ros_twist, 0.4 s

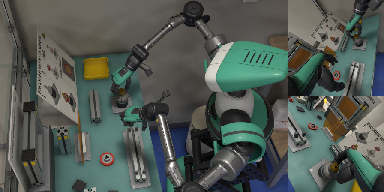R 509 -183 111, 1 -2 -100, 82 57 0, 25, tips 14 27 124, 24 67 125, 6 66 125, -10 42 56, -22 41 51. L 440 64 204, 0 0 -100, -87 50 0, 68, tips 15 -5 124, 24 -88 126, 6 -89 126, -10 -40 66, -22 -39 60. Base. Camera 437 942 1502, -2 -62 -78, -100 -2 4

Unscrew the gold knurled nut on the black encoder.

right_twist: {linear: {x: 0.002, y: 0.001, z: 0.000}, angular: {x: 0.00, y: 0.00, z: 1.68}}
right_gripper: {position: 0.009}
right_thumb: {thumb_x: 0.004, thumb_y: 0.033, thumb_z: -0.011}
right_index: {index_x: -0.003, index_y: -0.015, index_z: -0.005}
right_middle: {middle_x: 0.000, middle_y: -0.014, middle_z: -0.006}
right_ring: {ring_x: 0.000, ring_y: 0.000, ring_z: 0.000}
right_little: {little_x: 0.000, little_y: 0.000, little_z: 0.000}
left_twist: {linear: {x: 0.000, y: 0.000, z: 0.000}, angular: {x: 0.00, y: 0.00, z: 0.00}}
left_gripper: {position: 0.069}
left_thumb: {thumb_x: 0.000, thumb_y: 0.000, thumb_z: 0.000}
left_index: {index_x: 0.000, index_y: 0.000, index_z: 0.000}
left_middle: {middle_x: 0.000, middle_y: 0.000, middle_z: 0.000}
left_ring: {ring_x: 0.000, ring_y: 0.000, ring_z: 0.000}
left_little: {little_x: 0.000, little_y: 0.000, little_z: 0.000}
cmd_vel: {linear: {x: 0.000, y: 0.000}, angular: {z: 0.000}}
